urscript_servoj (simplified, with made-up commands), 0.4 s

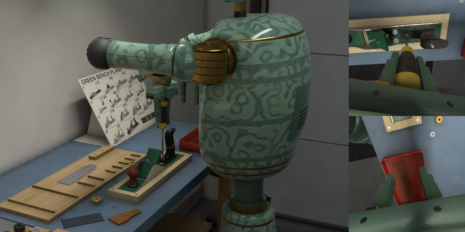R joints 88 58 -93 140 114 -105 26, 339 -207 1092, 1 1 -100, 100 -1 1, 42. L joints 97 12 -102 116 116 -94 116, 350 -4 1082, -1 -1 -100, -29 -96 1, 29. Torso joints 456. Base. Camera -441 1504 1616, 42 -86 -30, -90 -44 0
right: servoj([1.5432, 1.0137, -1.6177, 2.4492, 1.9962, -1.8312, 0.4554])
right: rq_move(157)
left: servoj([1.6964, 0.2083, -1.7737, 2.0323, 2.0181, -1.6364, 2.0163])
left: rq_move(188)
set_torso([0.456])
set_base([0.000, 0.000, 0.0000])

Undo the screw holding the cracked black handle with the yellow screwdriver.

right: servoj([1.5431, 1.0160, -1.6171, 2.4505, 1.9943, -1.8311, 0.4543])
left: servoj([1.5705, 0.2304, -1.6583, 2.0305, 2.0267, -1.8213, 1.1250])
left: rq_move(211)
